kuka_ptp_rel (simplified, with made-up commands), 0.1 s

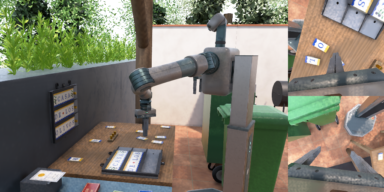R joints 88 88 -92 142 -93 87 -126, 346 -415 1036, 0 0 -100, 0 100 0, 128. L joints 68 70 -103 130 62 -70 33, 390 357 853, 0 0 -100, 54 84 0, 0. Torso joints 799. Base. Camera -401 1556 1367, 55 -82 -18, -83 -56 1

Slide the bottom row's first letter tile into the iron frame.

L: PTP_REL {A1 -0.08, A2 -0.25, A3 0.22, A4 -0.21, A5 0.14, A6 -0.12, A7 1.23}
L: GRIP(32.7)
